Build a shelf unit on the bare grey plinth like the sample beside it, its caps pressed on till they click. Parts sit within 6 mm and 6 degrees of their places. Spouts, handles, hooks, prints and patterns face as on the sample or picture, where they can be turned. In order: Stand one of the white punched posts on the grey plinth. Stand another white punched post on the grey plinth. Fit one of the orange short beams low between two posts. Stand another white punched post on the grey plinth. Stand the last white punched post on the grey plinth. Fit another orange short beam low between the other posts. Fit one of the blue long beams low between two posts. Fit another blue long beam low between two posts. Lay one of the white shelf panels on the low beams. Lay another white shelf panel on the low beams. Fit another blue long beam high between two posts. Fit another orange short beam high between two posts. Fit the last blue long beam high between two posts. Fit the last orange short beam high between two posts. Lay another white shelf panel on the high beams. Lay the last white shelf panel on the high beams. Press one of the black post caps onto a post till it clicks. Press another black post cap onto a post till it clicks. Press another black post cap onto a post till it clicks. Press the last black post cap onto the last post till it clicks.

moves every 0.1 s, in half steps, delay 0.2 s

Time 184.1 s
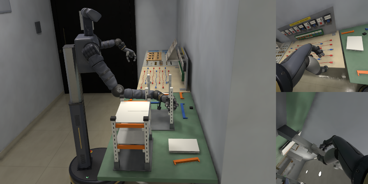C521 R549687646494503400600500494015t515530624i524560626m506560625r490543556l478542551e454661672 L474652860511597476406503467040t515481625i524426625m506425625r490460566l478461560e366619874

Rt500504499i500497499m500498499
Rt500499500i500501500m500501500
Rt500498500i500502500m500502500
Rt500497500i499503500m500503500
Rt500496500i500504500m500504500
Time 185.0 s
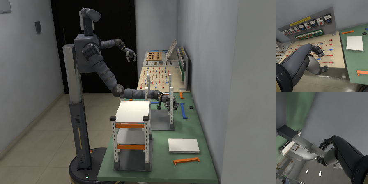C521 R549687646494503400600500494039t515520624i524574626m506574625r490541559l478540554e454661672 L474652860511597476406503467040t515481625i524426625m506425625r490460566l478461560e366619874

Rr500500504l500500503
Rr500500502l500500503
Rr500500502l500500502
Rl501500501
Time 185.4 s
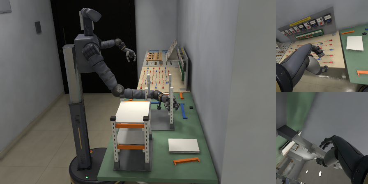C521 R549687646494503400600500494041t515519624i524575625m506574625r490541564l478540557e454661672 L474652860511597476406503467040t515481625i524426625m506425625r490460566l478461560e366619874

Rr500500501l501500501
hold
Rl500499501
hold
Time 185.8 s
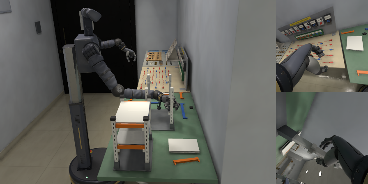C521 R549687646494503400600500494041t515519624i524575625m506574625r490540566l479540559e454661672 L474652860511597476406503467040t515481625i524426625m506425625r490460566l478461560e366619874

hold
R501500504 L496498501502504500500
R500498510 L492494501502508500500
R501492520 L486486502502510500500
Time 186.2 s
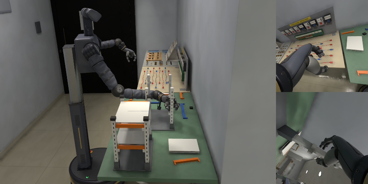C521 R549687646494503400600500494041t515519624i524575625m506574625r490540566l478539560e454661672 L474652860511597477405503468040t515481625i524426625m506425625r490460566l478461560e366619874

R500486528502500500500 L480480503502510498500
R503472532512502498500 L474476504504512497500
R503454532520504499500 L470474505504514499500
R507428531526506498500 L468472505504514499500
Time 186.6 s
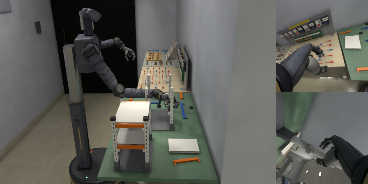C521 R549684652494507400600500494041t515519624i524575625m506574625r490540566l478539560e455662675 L470648861511597478403505475040t515481625i524426625m506425625r490460566l478461560e363621872

R509408531528506496500 L471470507504514499500
R511394529530508495500e530480511 L471472507504514499500
R512394522530508495500 L471472507504516497500
R512396512527510492500 L468470505504516497500
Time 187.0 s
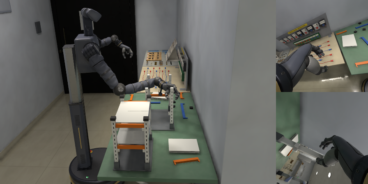C521 R551663659489530405599499488041t515519624i524575625m506574625r490540566l478539560e459659677 L462641863509598480401506487040t515481625i524426625m506425625r490460566l478461560e360623869

R512400502525514490500 L468470505504514499500
R513398494520516487500 L472476504504512499500
R515396492516516485500 L480482503504510499500
R515396494508514485500 L488488502504510499500
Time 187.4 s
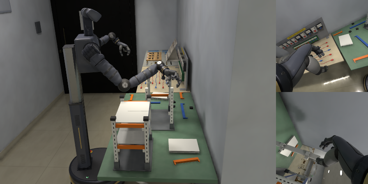C521 R553645660484546413598495479041t515519624i524575625m506574625r490540566l478539560e468652681 L457636864509598482400508497040t515481625i524426625m506425625r490460566l478461560e357625867

R515398495502514486500 L494494501502508500500
R514410498500512488500
R510428498498510488500
R504456499496508490500 L500498500
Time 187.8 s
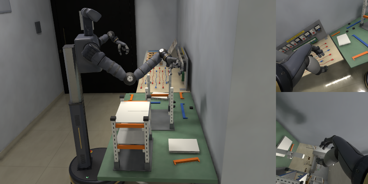C521 R556621659480551416593484468041t515519624i524575625m506574625r490540566l478539560e478640684 L455635864508598483400509502040t515481625i524426625m506425625r490460566l478461560e357626866

R500476498497506494500
R500490498
hold
hold
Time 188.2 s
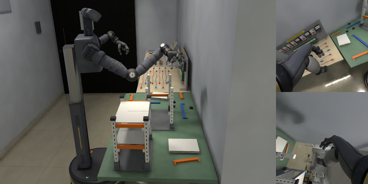C521 R557617659479551416592481465041t515519624i524575625m506574625r490540566l478539560e480636685 L455634864508598483400509502040t515481625i524426625m506425625r490460566l478461560e357626867

hold
B500500497
B500500490
B500500481
R500502498 B500500472
R499502496 L501500496 B500500463
